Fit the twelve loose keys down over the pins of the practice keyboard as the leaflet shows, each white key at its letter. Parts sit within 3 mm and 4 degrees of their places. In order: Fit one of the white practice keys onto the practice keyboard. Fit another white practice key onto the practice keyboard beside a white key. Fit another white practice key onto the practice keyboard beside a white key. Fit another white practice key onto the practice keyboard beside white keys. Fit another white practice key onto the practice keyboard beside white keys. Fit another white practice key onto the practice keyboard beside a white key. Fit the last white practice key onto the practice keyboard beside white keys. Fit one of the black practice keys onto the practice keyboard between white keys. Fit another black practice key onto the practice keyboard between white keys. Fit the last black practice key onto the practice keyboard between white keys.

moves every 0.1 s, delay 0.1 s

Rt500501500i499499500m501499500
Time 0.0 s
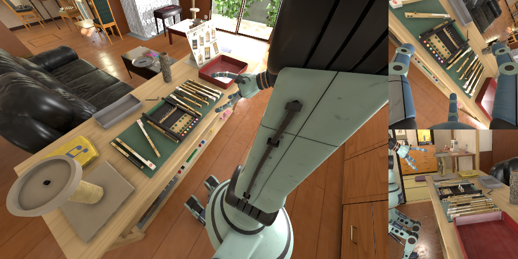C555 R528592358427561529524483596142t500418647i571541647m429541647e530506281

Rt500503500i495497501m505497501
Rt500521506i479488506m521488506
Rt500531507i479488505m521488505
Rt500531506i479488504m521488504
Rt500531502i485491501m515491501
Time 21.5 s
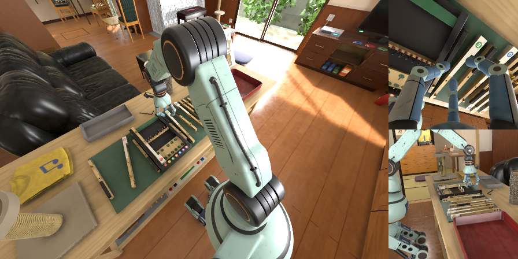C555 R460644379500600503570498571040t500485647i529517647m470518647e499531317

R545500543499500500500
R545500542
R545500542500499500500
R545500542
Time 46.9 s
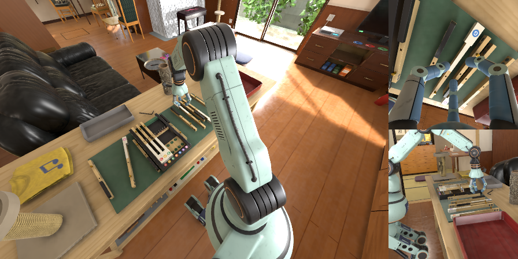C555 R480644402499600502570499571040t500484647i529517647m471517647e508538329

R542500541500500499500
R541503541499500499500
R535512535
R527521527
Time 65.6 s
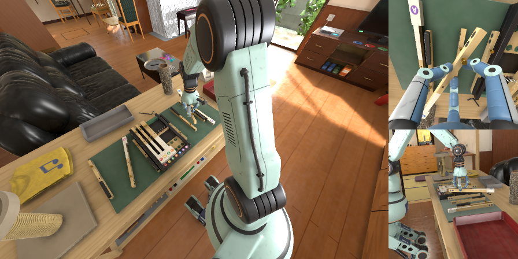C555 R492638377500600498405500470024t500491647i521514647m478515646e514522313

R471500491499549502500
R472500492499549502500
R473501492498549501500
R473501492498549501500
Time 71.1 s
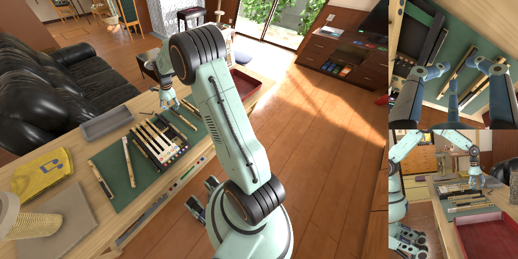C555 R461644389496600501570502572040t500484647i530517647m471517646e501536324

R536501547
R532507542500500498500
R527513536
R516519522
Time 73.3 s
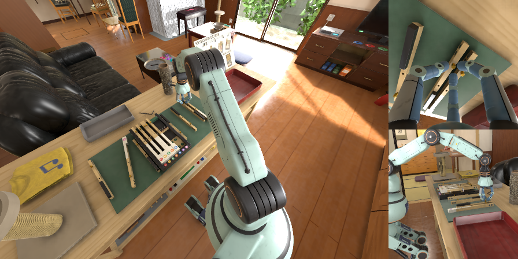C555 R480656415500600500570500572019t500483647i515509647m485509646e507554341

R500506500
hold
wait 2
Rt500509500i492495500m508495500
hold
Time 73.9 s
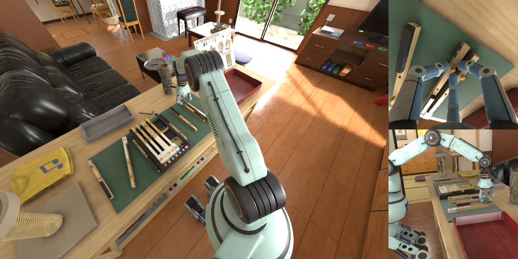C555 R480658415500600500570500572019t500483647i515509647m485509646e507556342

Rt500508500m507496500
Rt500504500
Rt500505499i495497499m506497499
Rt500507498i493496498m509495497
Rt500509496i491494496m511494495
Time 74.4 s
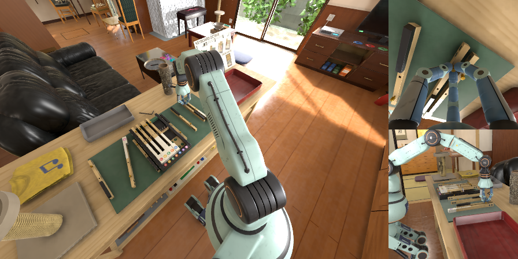C555 R480658415500600500570500572005t500490648i509505648m491506648e506556342

Rt500510495i490493494m513493493
Rt500511493i489493492m513492491
Rt500512492
hold
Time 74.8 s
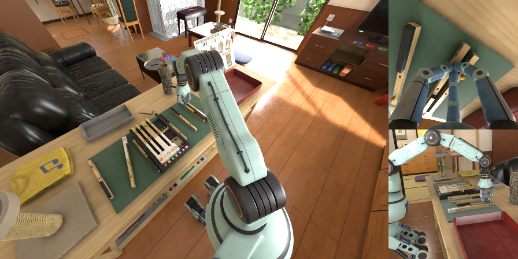C555 R480658415500600500570500572003t500491647i509505648m491505648e506556342

hold
R497498497499498500500
R494496494499495501500
R493499493500495501500
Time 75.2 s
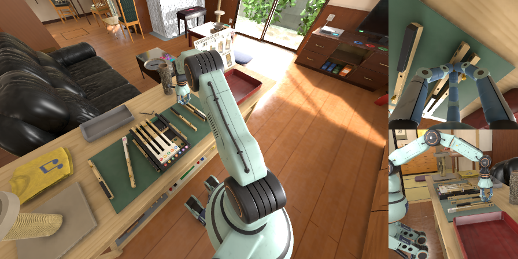C555 R479657414500600499568501573003t500492646i509505647m492506647e506556342

R495502494500496500500
R497501497500497500500
R499500499
hold
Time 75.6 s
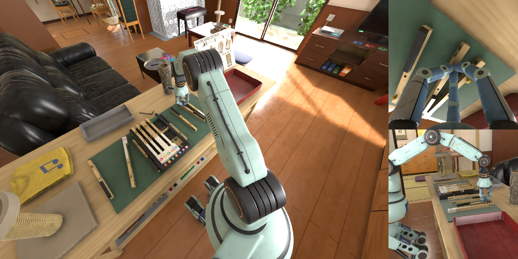C555 R478658412499600499564501577003t500492646i509505647m492506647e505554340

hold
Rt500493500i510506500m490506500
Rt500488499i509505499m491505499
Rt500488498
Rt500492500i509505499m491505499
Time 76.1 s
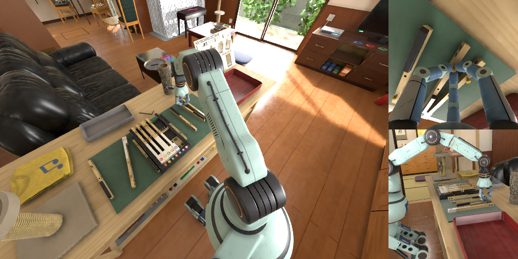C555 R478658412499600499564501577013t500487646i514508647m487508647e505554340

Rt500501501i511506500m489506500
Rt500504502i512507501m488507501
Rt500505501m491505501
hold
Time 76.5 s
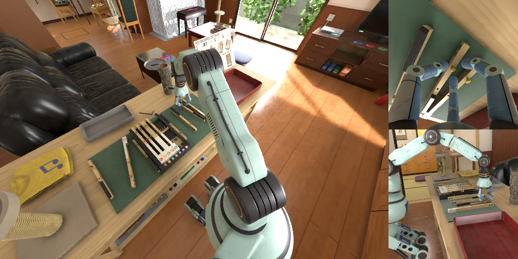C555 R478658412499600499564501577034t500482646i525514646m476515646e505554340

hold
R504484500500501500500
R511471500500502500500
R527479501501504500500
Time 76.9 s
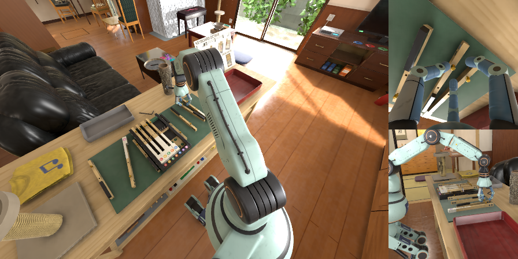C555 R478655412499600499564501576039t500485646i529517647m471517647e506553340

R538495503501506500500
R530509503501505499500
R515518501
R504514499
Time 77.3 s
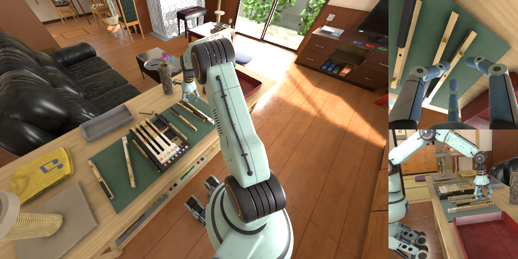C555 R491651414499600501570500572039t500485646i530517647m471517647e512547339

hold
R500500500
hold
R500501500
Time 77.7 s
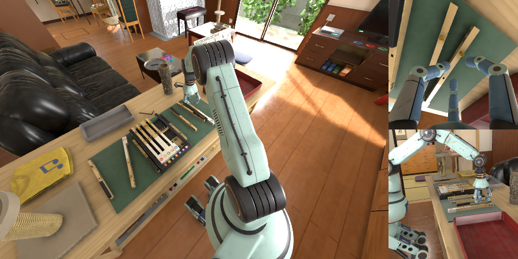C555 R492655413500600501570499572039t500485646i530517647m471517647e512548340

R499508500499501501500
R499514500
R500515501
R500513501
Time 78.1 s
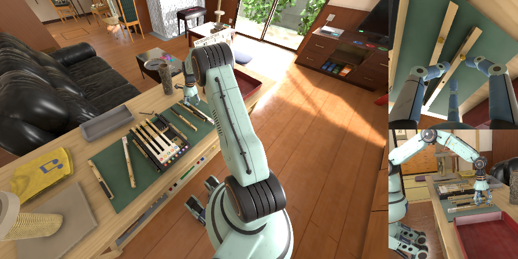C555 R492659413499600500570501571039t500485646i530517647m471517647e512550341

R499508500
hold
hold
hold
Rt500507500i493496499m506496499
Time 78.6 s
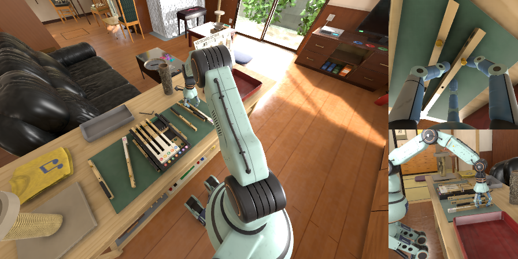C555 R492662413499600500570501571039t500485646i530517647m471517647e511552342

hold
hold
Rt500505500i496497500m503497500
Rt500507499i496496500m504496500
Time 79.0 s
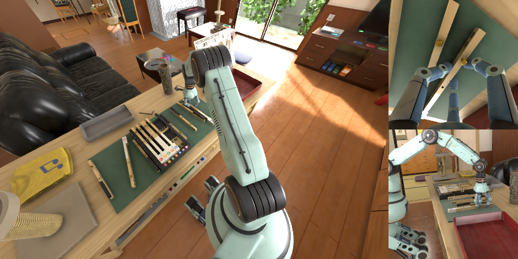C555 R492662413499600500570501571029t500489647i524515647m476515646e511552342

Rt500509498i495495500m505494500
Rt500511496i494493499m506493499
Rt500512494i494492497m507492498
Rt500512492i495492496m507491497
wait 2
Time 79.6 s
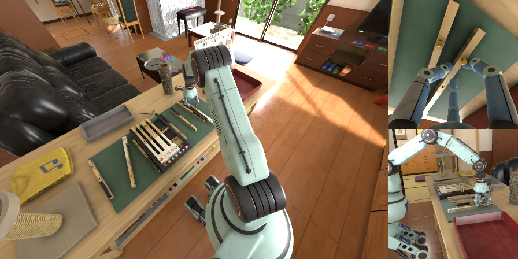C555 R491661413499600500570501571025t500491648i522514647m478514648e511552342

hold
R500486500
R500469500
R498454497
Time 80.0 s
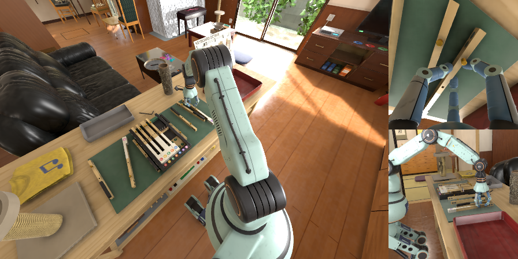C555 R492659413499600500570501571025t500491647i522514647m478514648e512551341

R494450492
R481461480501500501500
R467478467
R459490459
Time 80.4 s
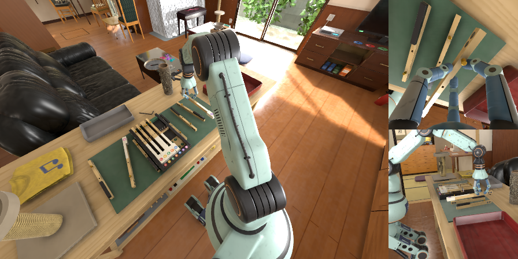C555 R489642411499600501571500571025t500491647i522514646m478514648e512540333

R457498458501500501500
R458501458
R457500457501499501500
R458500458501499501500
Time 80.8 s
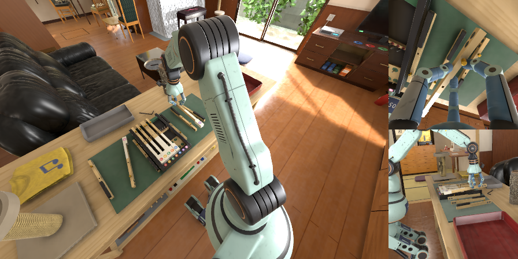C555 R469638390497600503570500571025t500491647i522514646m478514648e505531321

R458501457
R462503461500500501500
R466506466
R476510477
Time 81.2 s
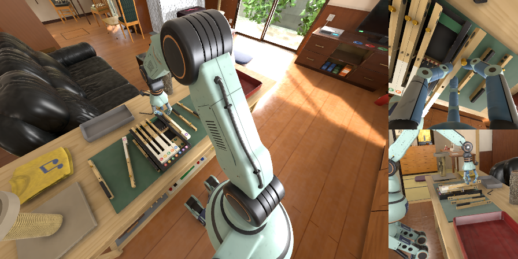C555 R452639372496600505570499572025t500491647i522514646m478514648e500528312

R488514488499500501500
R495510496
R499504499
hold
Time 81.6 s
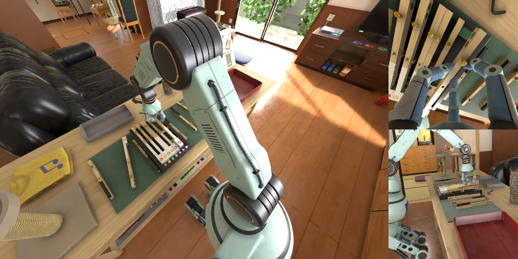C555 R445643365496600505570500572025t500491647i522514646m478514648e496529311

hold
R500500500
R499501500501500499500
R499503501
R499504501501500499500
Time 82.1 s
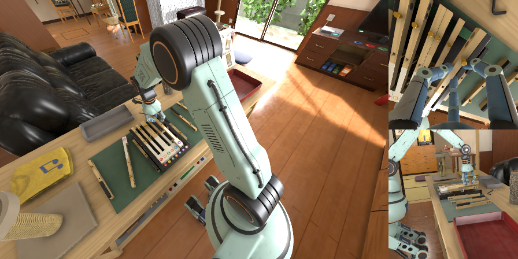C555 R445644365496600505570499572025t500491647i522514646m478514648e496529311

R500505500
R500505500
R500505500
R500506500
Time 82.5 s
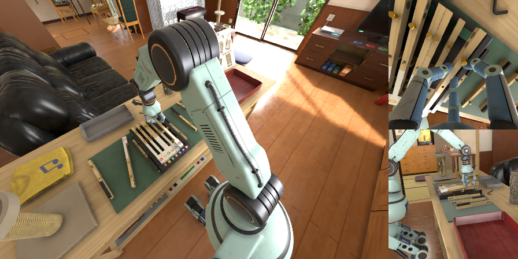C555 R444646365497600506570498572025t500491647i522514646m478514648e495530312

R500506500
R500506500
R500505500
R500505500
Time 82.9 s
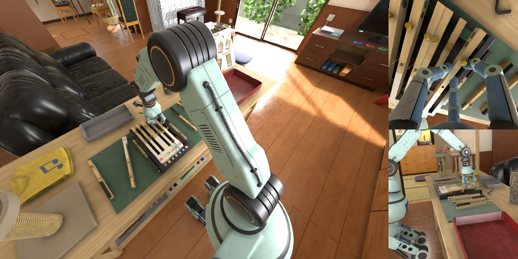C555 R444649365497600506570498572025t500491647i522514646m478514648e494532312

R501505500
hold
hold
Rt500497500i505503500m495503500
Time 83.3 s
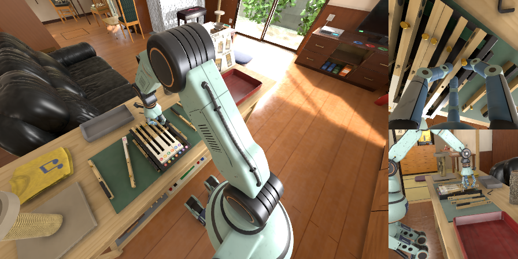C555 R445651365497600506570498572025t500491647i522514646m478514648e494532313

Rt500487500i512507500m488507500
Rt500489497i511506499m489506499
Rt500489497i510506499m489506499
Rt500500499i501500500m499500500
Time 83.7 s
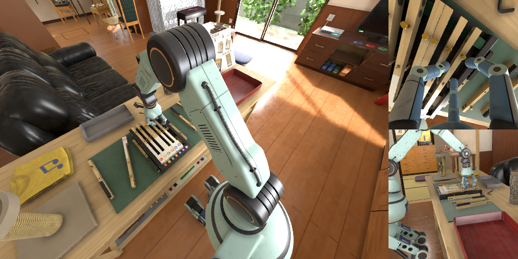C555 R445650365497600506570498572044t500482646i530519646m470519648e494532313

Rt500504502i498497501m502498500
Rt500506502i496496501m504496500
hold
hold
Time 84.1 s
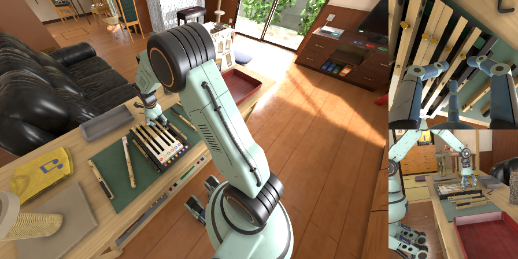C555 R445650365497600506570498572046t500481646i532519646m468519647e494532313

Rt500501500
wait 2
R499484497500497500500
R496469490500491500500
R490473472500475499500
